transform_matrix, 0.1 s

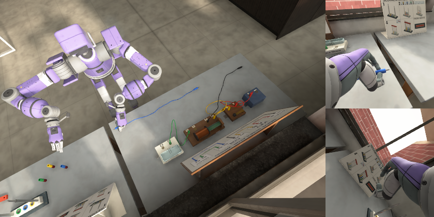R 548 -364 242, 50 -41 -77, 87 17 47, 13, tips 17 27 107, 17 67 108, 6 43 74, -10 40 66. L 486 -66 41, 1 -50 -87, -100 1 -1, 2, tips 18 -34 106, 18 -57 108, 7 -45 63, -10 -43 56. Base. Camera 1081 123 1158, -45 12 -88, 46 88 -12
right matrix: 0.066 0.866 0.495 0.548 0.898 0.165 -0.408 -0.364 -0.435 0.471 -0.767 0.242; gripper: 0.013; thumb: 0.017 0.027 0.107; index: 0.017 0.067 0.108; middle: 0.006 0.043 0.074; ring: -0.010 0.040 0.066
left matrix: -0.014 -1.000 0.009 0.486 -0.868 0.008 -0.496 -0.066 0.496 -0.015 -0.868 0.041; gripper: 0.002; thumb: 0.018 -0.034 0.106; index: 0.018 -0.057 0.108; middle: 0.007 -0.045 0.063; ring: -0.010 -0.043 0.056
base: 0.000 0.000 0.000

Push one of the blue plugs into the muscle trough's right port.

right matrix: 0.066 0.866 0.495 0.547 0.898 0.165 -0.408 -0.364 -0.435 0.472 -0.767 0.243; index: 0.017 0.066 0.108
left matrix: -0.067 -0.996 0.065 0.490 -0.908 0.033 -0.418 -0.052 0.414 -0.087 -0.906 0.060; gripper: 0.000; thumb: 0.019 -0.038 0.104; index: 0.019 -0.052 0.106; ring: -0.010 -0.042 0.056
